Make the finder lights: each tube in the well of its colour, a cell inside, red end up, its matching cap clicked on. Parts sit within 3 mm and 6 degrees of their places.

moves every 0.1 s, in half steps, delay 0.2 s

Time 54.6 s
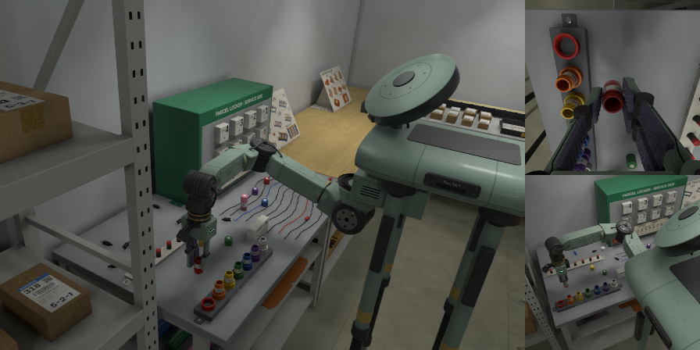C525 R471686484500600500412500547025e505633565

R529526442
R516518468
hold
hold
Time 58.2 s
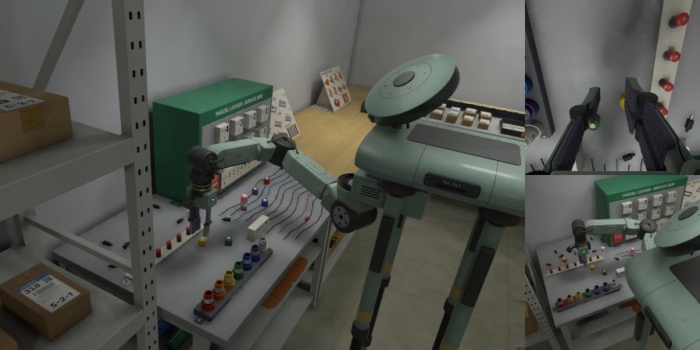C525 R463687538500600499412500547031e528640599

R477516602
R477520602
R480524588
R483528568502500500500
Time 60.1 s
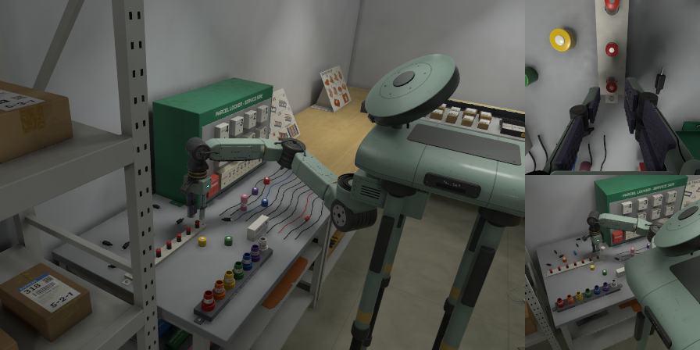C525 R455695569500600500412500547031e537646607

R500524500500500500480
R500514500
hold
R500502500
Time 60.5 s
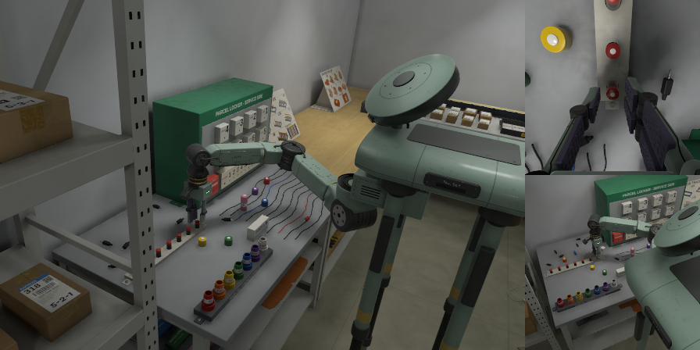C525 R456700569500600500412500547026e537648607

hold
hold
hold
R500500500500500500496
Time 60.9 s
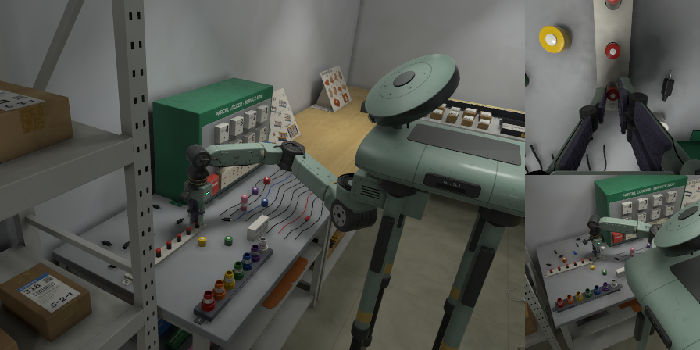C525 R456700569500600500412500547014e537648608

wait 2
R500478500
R505454497
R525442484
R552448473e524480511
R572456464
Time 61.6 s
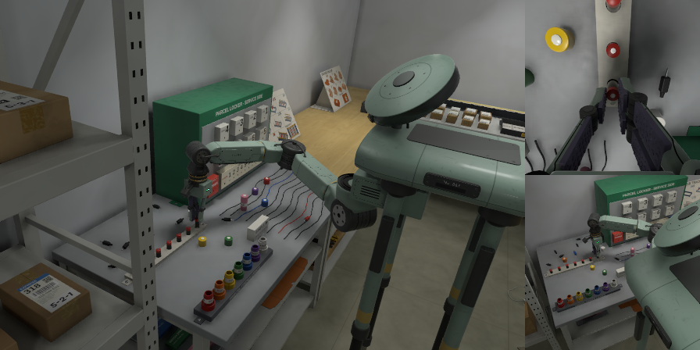C525 R456694569500600500412500547014e538644607

R581466458
R588472455e549452511
R590476452e551448509
R592478452e545464508
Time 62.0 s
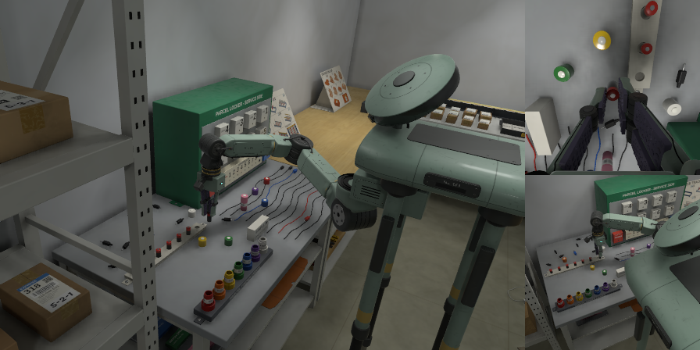C525 R472686560499600500412499547014e547639611

R590484454e539482509
R590486452
R593486450
R590490452
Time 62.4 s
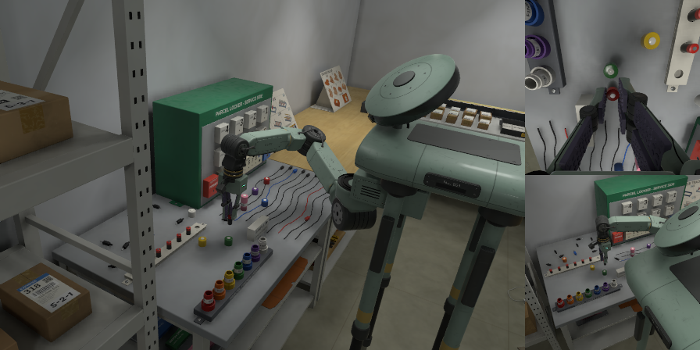C525 R491681550499600501412499547014e557632613

R588496453
R574506461
R556514472e503516507
R530512483e493522507
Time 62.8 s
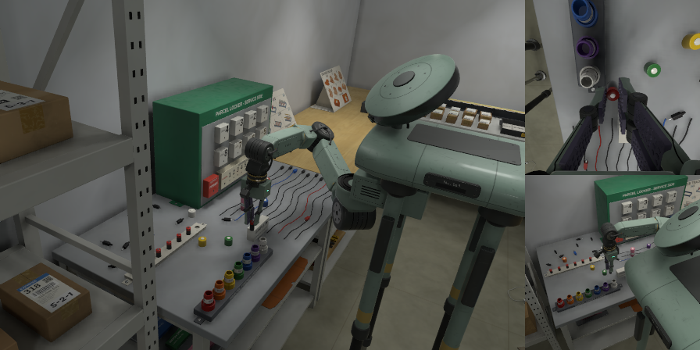C525 R510680540499600501412499547014e562630613

R509506494498500498500
hold
hold
R500506502
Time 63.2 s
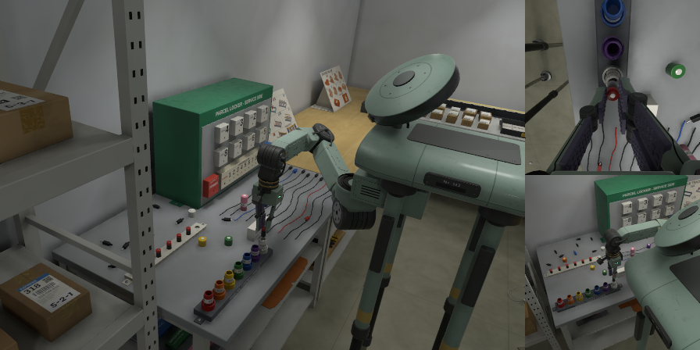C525 R515682537500600500412500547014e561632614

R500514502
R500522502
R500526500
R500534500
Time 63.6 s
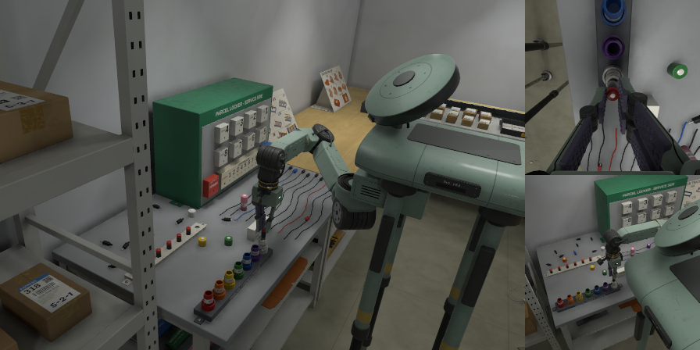C525 R515684538500600500412500547014e561634614

R500540500
R500528500
hold
hold
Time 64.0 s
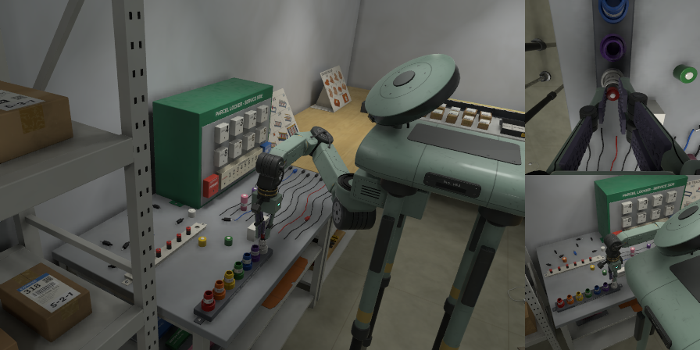C525 R515691538500600500412500547014e561636615

hold
hold
R500502500500500500511
hold
hold
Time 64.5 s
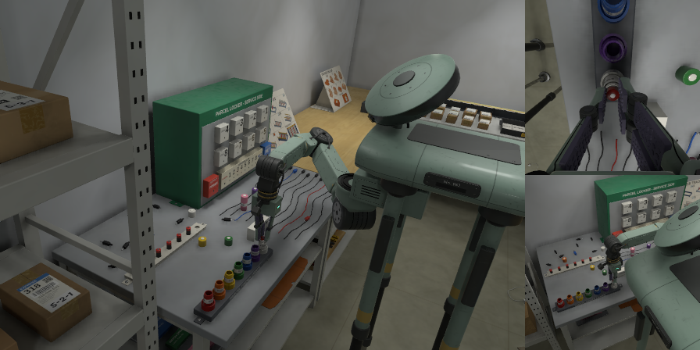C525 R515691538500600500412500547015e561636615

hold
hold
hold
R500494500
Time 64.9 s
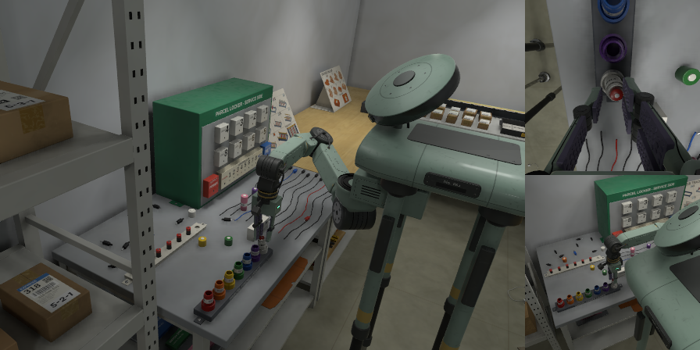C525 R515691537500600500412500547026e561636615

R500482500
R482472507
R452472516
R425480523500500500505
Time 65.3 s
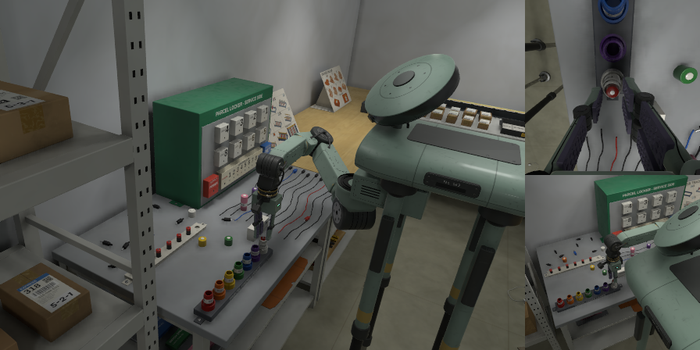C525 R514688538500600500412500547026e561635615

R410490526
R401498528
R401504530
R403508531
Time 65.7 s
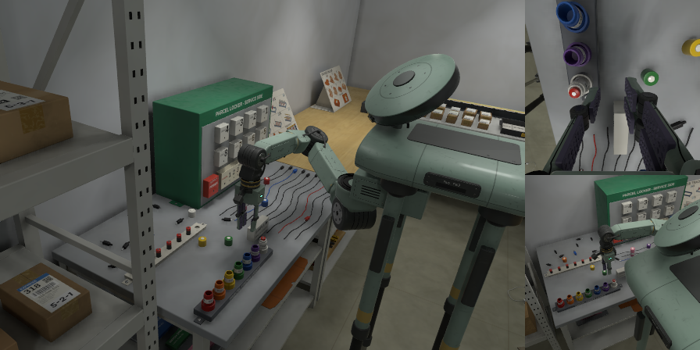C525 R496685543501600500412501547031e553635612

R401510530
R401512528
R399514530
R401518528
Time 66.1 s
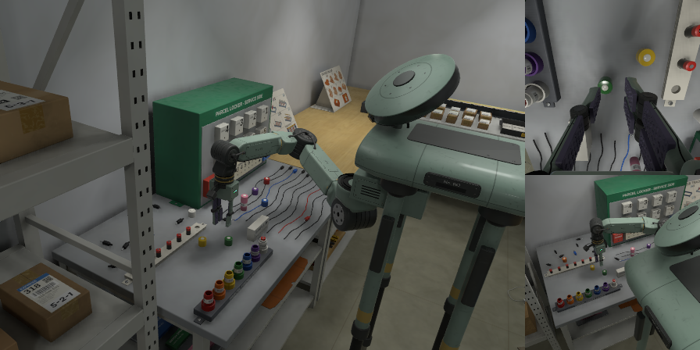C525 R475687550501600500412501547031e543637608

R401522528
R414524525
R433530520
R459526513
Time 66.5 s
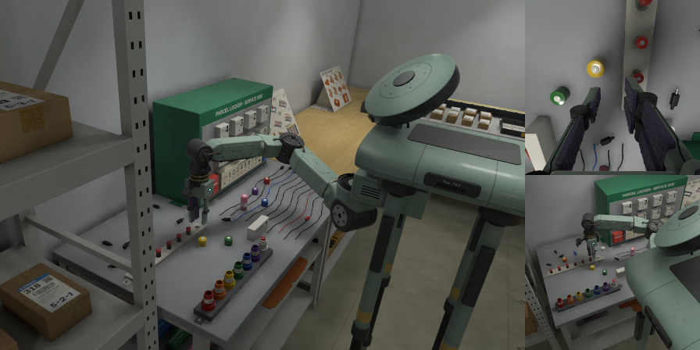C525 R455691556501600499412501547031e532640602

R483512505
hold
hold
R498514500
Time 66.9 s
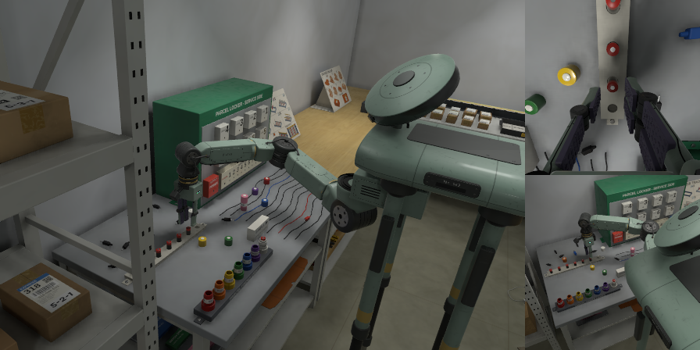C525 R449694558501600500412501547031e529642600

R498526498
R500530498
R500522500500500500480
R500514500
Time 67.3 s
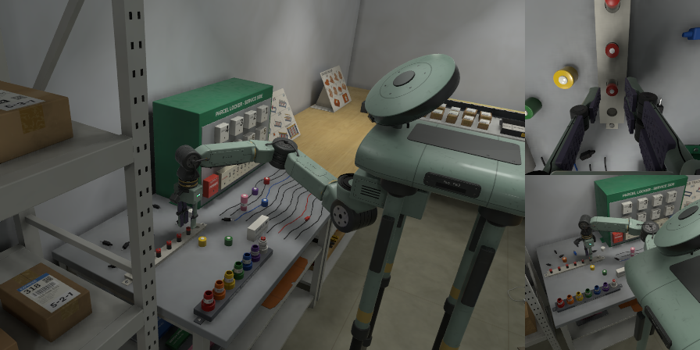C525 R449699558500600500412500547031e529644601

R500506500
hold
hold
hold
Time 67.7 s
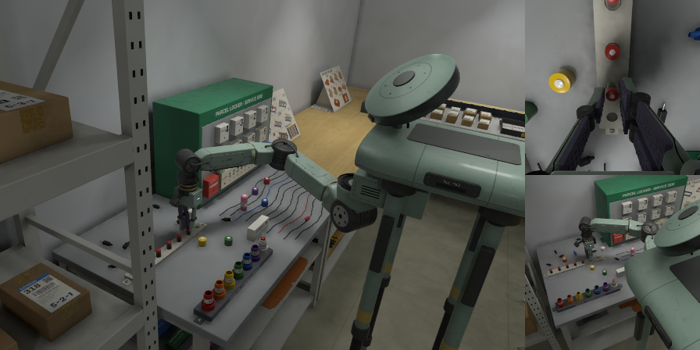C525 R449701558500600500412500547015e528645601

hold
hold
R500476500
R505454497
R527444487
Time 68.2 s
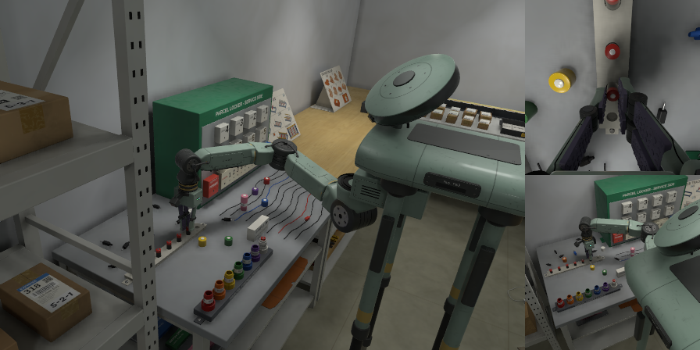C525 R449700558500600500412500547014e529644601

R552448473
R570456464
R581466456
R588472453
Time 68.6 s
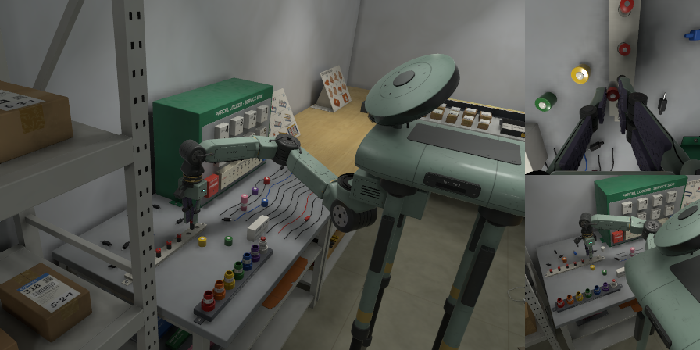C525 R457689554499600500412499547014e533638603

R590476454e532488516
R590480454
R592482452
R592484452
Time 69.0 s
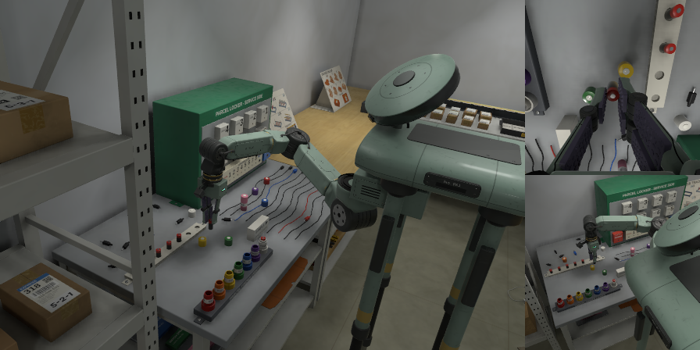C525 R475683544499600500412499547014e541634606

R592488452
R593492450
R588496451
R574506461
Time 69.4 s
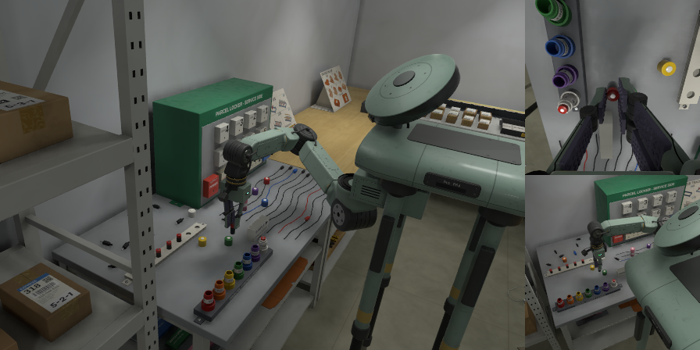C525 R495680534499600500412499547014e546630607

R556514472
R529512485
R509504494
hold
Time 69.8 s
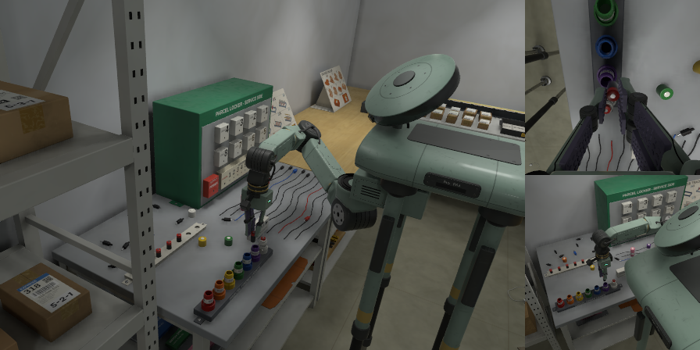C525 R509681526500600501412500547014e548628607

hold
R498508500
R498516500
R500522500
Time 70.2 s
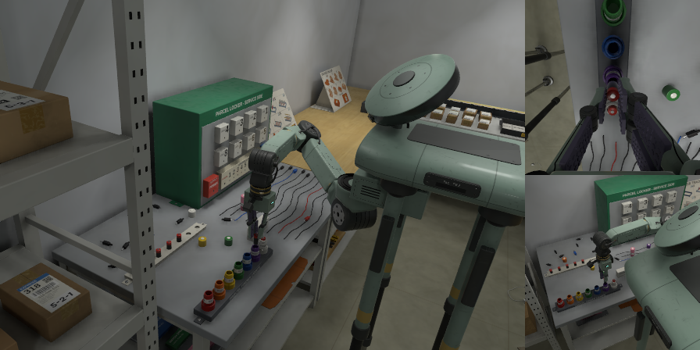C525 R509682526500600500412500547014e547629607

R500524500
R500534500
R500542500
R500530500
